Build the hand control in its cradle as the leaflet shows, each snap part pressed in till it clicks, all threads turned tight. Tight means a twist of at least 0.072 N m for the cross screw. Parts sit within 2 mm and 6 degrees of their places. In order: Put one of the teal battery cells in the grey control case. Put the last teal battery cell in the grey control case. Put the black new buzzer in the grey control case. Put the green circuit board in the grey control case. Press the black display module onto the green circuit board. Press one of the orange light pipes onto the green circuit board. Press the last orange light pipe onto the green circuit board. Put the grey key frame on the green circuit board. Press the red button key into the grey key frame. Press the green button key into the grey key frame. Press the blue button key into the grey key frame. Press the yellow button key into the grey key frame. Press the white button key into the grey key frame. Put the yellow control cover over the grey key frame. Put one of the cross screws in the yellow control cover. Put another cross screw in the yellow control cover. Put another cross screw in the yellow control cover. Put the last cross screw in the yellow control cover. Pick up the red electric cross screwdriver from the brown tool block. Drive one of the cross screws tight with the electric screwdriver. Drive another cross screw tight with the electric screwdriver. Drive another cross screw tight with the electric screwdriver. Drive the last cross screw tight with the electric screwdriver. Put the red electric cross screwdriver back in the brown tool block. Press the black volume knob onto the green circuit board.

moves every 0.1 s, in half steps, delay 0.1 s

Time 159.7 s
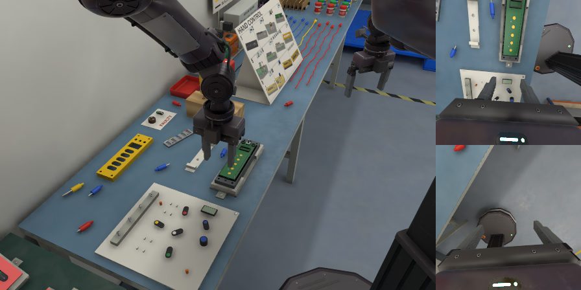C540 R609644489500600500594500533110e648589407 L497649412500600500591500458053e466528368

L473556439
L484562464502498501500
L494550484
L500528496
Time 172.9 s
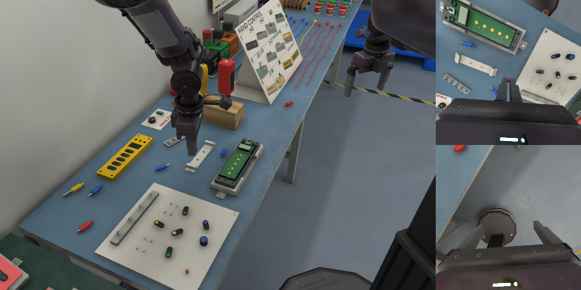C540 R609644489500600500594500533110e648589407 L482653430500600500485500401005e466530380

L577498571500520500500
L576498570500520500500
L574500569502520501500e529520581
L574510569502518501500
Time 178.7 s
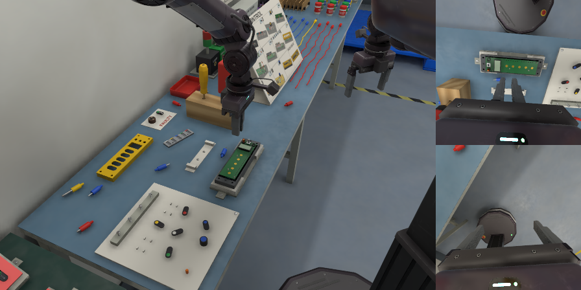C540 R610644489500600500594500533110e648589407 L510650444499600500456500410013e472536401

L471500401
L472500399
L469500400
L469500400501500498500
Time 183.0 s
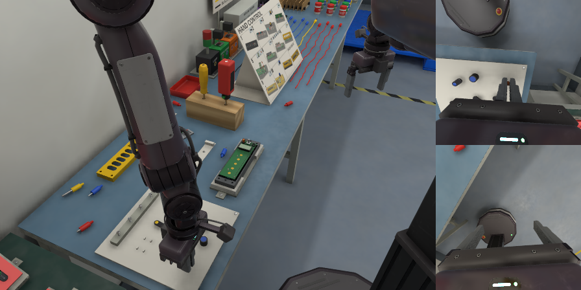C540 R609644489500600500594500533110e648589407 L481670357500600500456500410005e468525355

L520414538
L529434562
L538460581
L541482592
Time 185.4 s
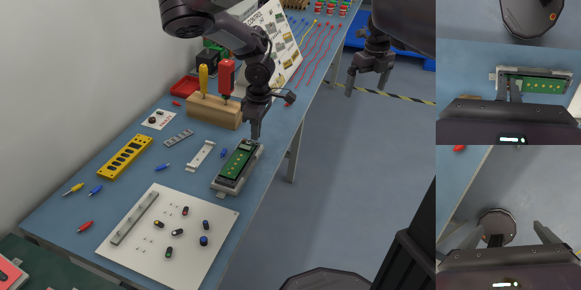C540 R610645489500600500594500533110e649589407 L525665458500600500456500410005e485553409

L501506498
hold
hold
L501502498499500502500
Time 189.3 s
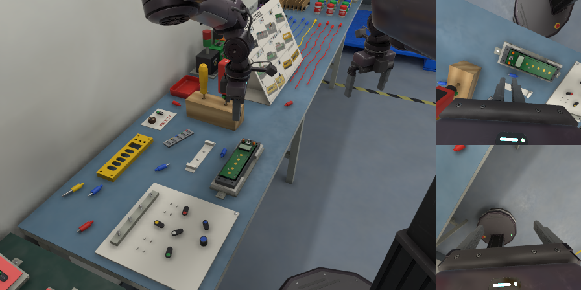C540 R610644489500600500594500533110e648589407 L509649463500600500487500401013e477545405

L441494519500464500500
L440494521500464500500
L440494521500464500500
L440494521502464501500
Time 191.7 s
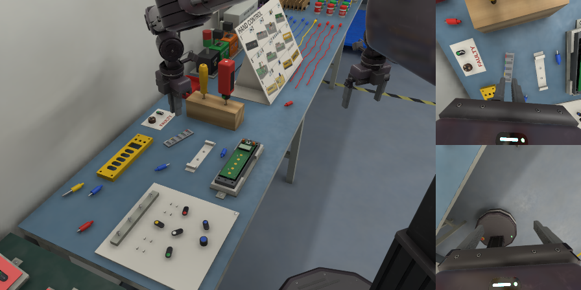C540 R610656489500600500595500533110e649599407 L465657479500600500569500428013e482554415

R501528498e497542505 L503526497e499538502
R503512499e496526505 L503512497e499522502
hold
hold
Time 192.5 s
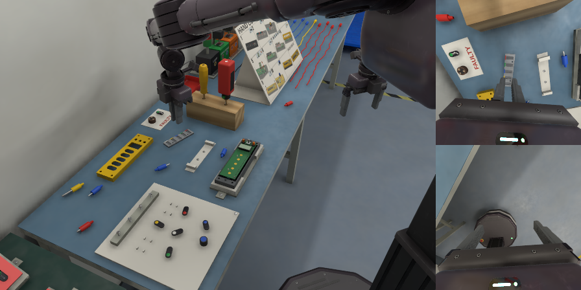C540 R610662489500600500594500533110e648606407 L465663479500600500569500428013e482561414

L503526497
L503536497
L503540497500498500500
L503544497
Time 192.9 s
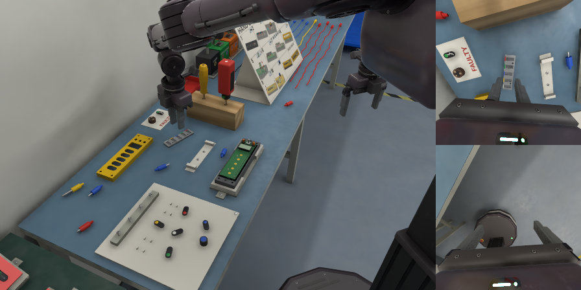C540 R610662489500600500594500533110e648606407 L465668479500600500569500428035e484563417

L503546497
L503538497
L503526497
L503510497
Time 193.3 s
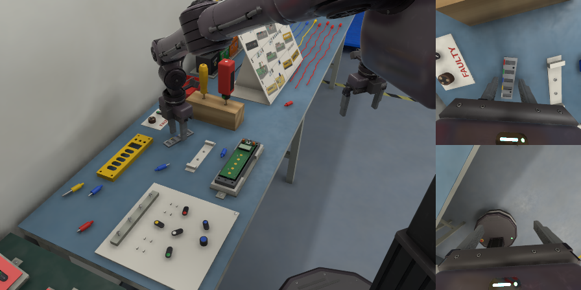C540 R610662489500600500594500533110e648606407 L465679479500600500570500428044e494568423

L503500497
hold
hold
hold
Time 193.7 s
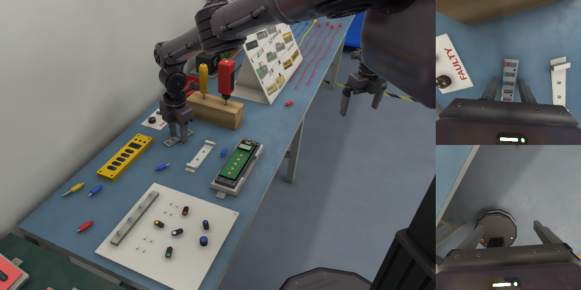C540 R610662489500600500594500533110e648606407 L465681479500600500570500428044e499570427

hold
L504496495499500502460
L504496495499500502460e496498498
L504496495500500500460e493498497
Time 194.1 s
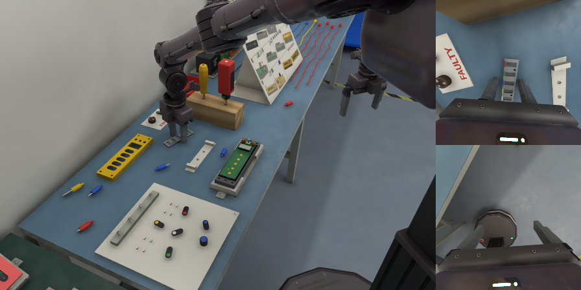C540 R610662489500600500594500533110e648606407 L465681479499600500570500428044e500570428

L503496493500500500461e500500500
Le505502503
hold
L507490494
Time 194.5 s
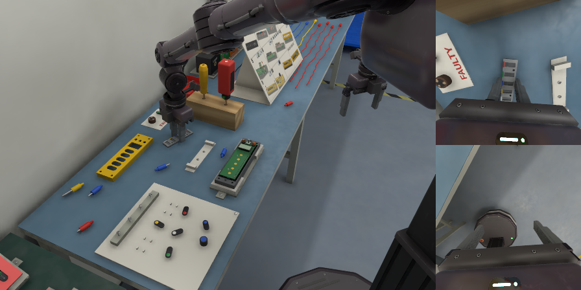C540 R610662489500600500594500533110e648607407 L465681479500600500570500428027e498569427

L507476494
L503454495
L502430496501500498500
L503424497
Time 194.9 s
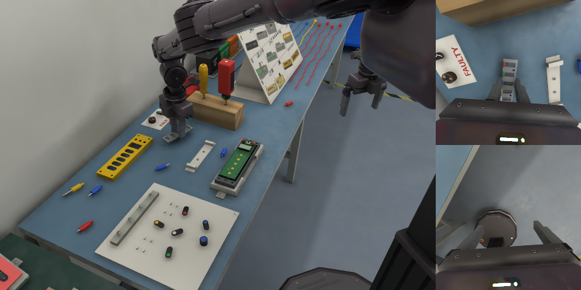C540 R610662489500600500594500533110e648607407 L465674479499600500570500428027e490567421

L505440498
L505464498
L505482498
hold
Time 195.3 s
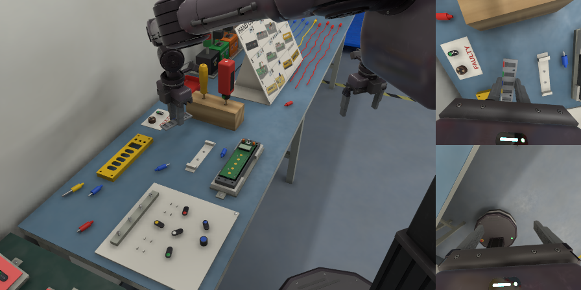C540 R610662489500600500594500533110e648607407 L465663479500600500570500428027e482561415

hold
hold
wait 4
R503496499 L503494497
R503484499e498484504 L503482497e505490504
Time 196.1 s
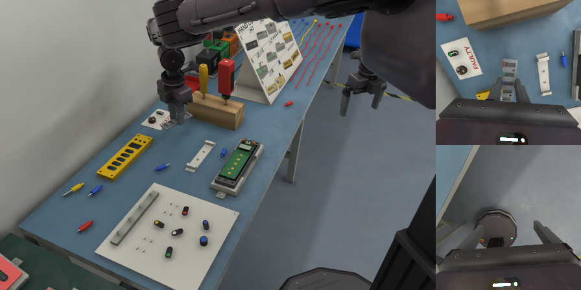C540 R610662489500600500594500533110e648607407 L465663479500600500570500428027e481561414

R501468498e498466504 L503464497e506472505
R501454498e497458505 L503452497e505458504
R503448497e497460505 L503446497e501456503
R503452499e497460505 L501452498e502458505
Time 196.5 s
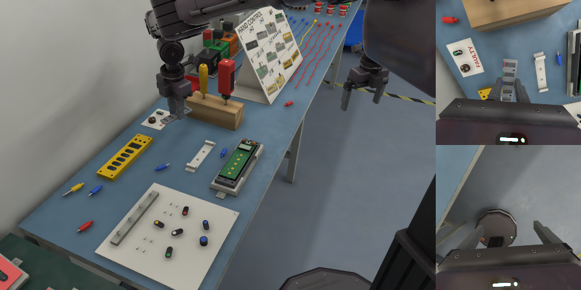C540 R609655489500600500594500533110e648601407 L465656479500600500570500428027e481555414

R503460499e497460505 L501458498e506460507
R503466499e497460505 L503462499e507464510
R503476499e499464506 L503474499e510470511
Re499482506
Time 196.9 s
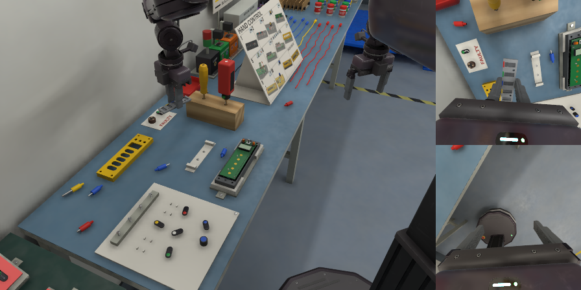C540 R610646489500600500594500533110e648592407 L465647479500600500570500428027e481546414

hold
hold
L503494497
hold
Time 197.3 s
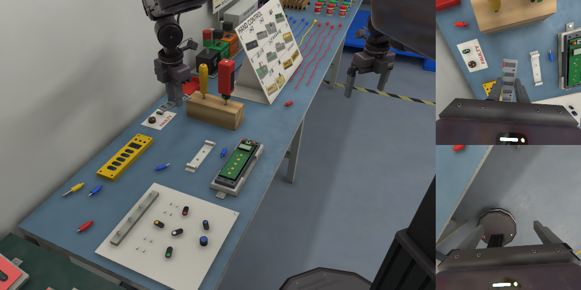C540 R610645489500600500594500533110e649589407 L465646479500600500570500428027e482544414

L504496495500502500500
L507498494500508500500
L511500490500514500500
L516502485500524500500
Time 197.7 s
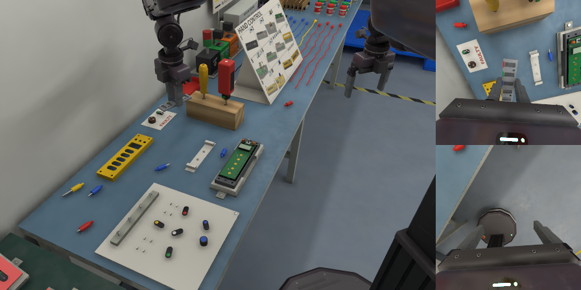C540 R610645489500600500594500533110e649589407 L466646478500600500568500426027e481544414

L519502482500530500500
L523502480502534501500
L523502480502536501500
L523504480500536500500
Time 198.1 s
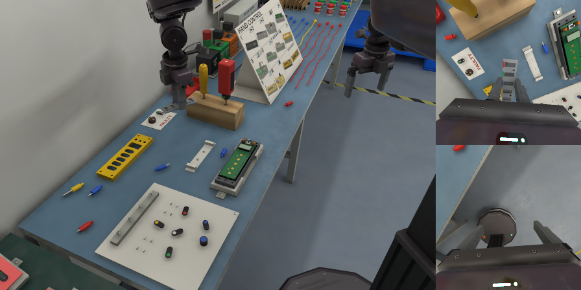C540 R610645489500600500594500533110e649589407 L469647475500600500550500414027e479543409

L523504480500536500500
L523502480500536500500
L523502480500536500500
L523502480500536500500
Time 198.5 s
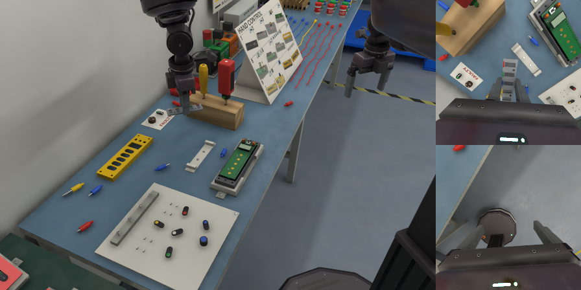C540 R610645489500600500594500533110e649589407 L473648471500600500525500403027e476543405

L522502481500534500500
L522504481500534500500
L522504481500536500500
L523502480500536500500
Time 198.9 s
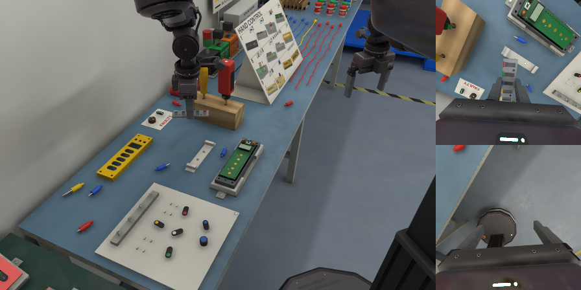C540 R610645489500600500594500533110e649589407 L478649467500600500498500400027e475542403

L523502480500536500500
L522502481500536500500
L522504481500534500500
L522504481500534500500
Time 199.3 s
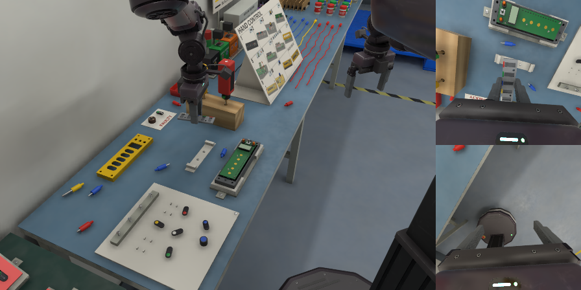C540 R610645489500600500594500533110e649589407 L483651462500600500467500406027e473541400

L523504480500536500500
L523502480500536500500
L523502480500536500500e496492498
L523504480500536500500e497492501
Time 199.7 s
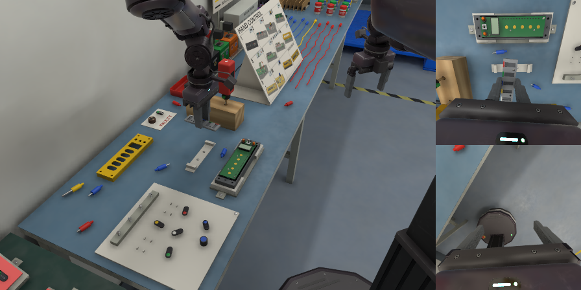C540 R610645489500600500594500533110e649589407 L487652459500600500445500416027e473540398

L522504481500536500500
L520504481500534500500
L520502481502534501500
L523502480502536501500
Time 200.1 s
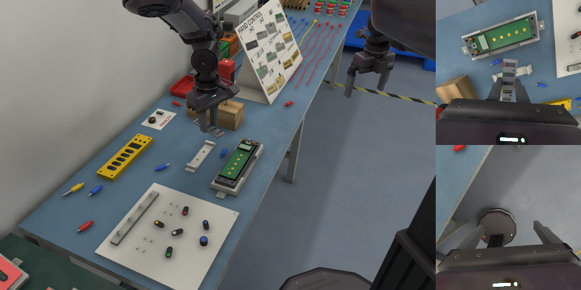C540 R610645489500600500594500533110e649589407 L491653455500600500425500434027e472539397

L523504480500536500500
L522504481500536500500
L522504481500536500500
L522504481500536500500
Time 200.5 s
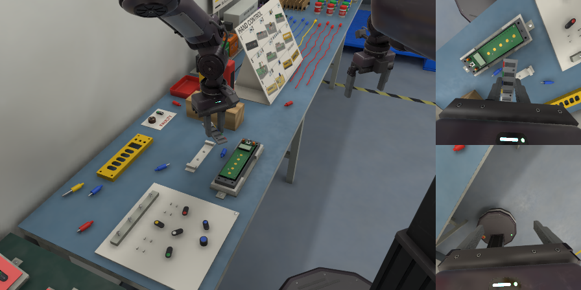C540 R610645489500600500594500533110e649589407 L495654450500600501409500458027e471539396

L523504480500536500500
L523504480500534500500
L523504480500534500500
L521506479500536500500
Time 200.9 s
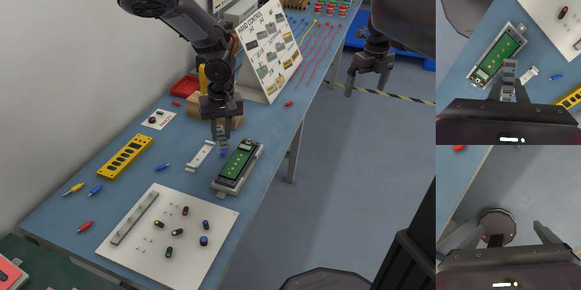C540 R610645489500600500594500533110e649589407 L500655446500600500401500484027e471538395

L522508481500536500500
L522510481500536500500
L522510481500536500500e504500511
L523512480500536500500e503498512
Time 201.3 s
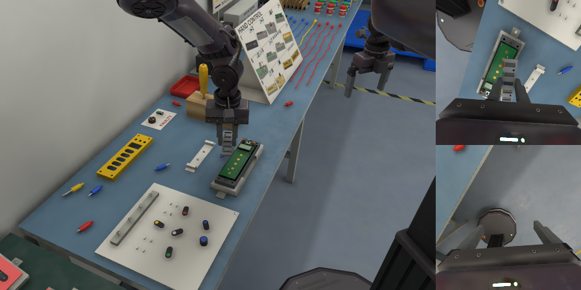C540 R610645489500600500594500533110e649589407 L505658442500600500401500515027e471539396

L522518481500534500500
L522526481500532500500
L516530483500528500500
L509534489500516500500
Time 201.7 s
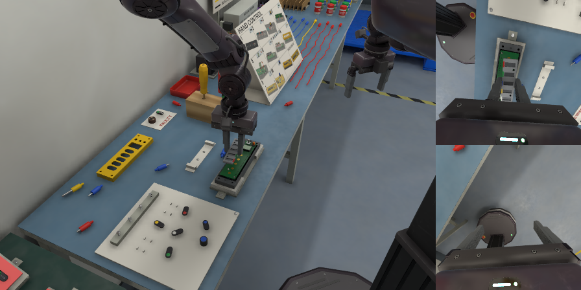C540 R610645489500600500594500533110e649589407 L508662438501600500407501537027e472540398

L506530496
L503516499
hold
hold
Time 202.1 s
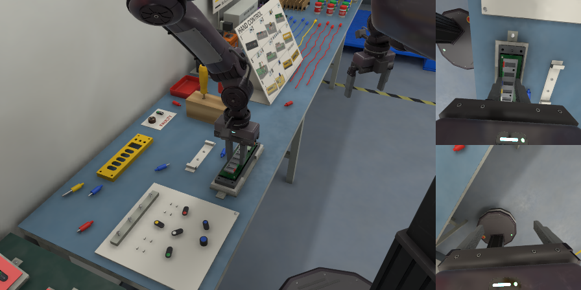C540 R610645489500600500594500533110e649589407 L510668437501600500410501544027e474543400

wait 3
L500498500
hold
hold
L501498498
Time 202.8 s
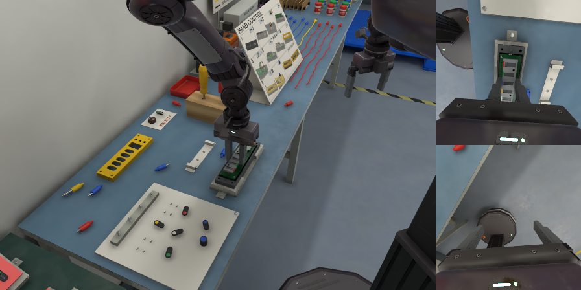C540 R610645489500600500594500533110e649589407 L509668437501600500410501544027e474543400

hold
L501500498
L501506498
L502512496501500503500
L503514497
L503512499
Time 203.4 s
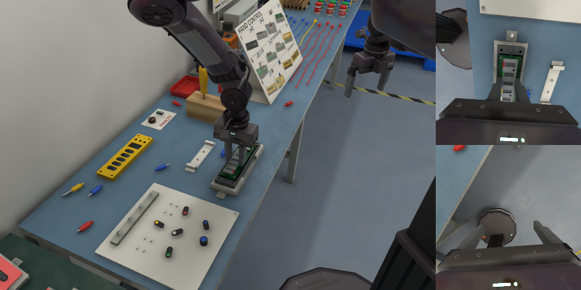C540 R610645489500600500594500533110e649589407 L509670437500600500410500544027e475544400

hold
hold
L501502498500500500513
hold
hold
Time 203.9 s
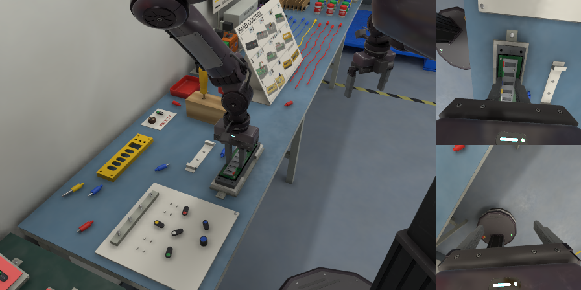C540 R610645489500600500594500533110e649589407 L509671437500600500410500543027e475545400

hold
hold
hold
L506500496
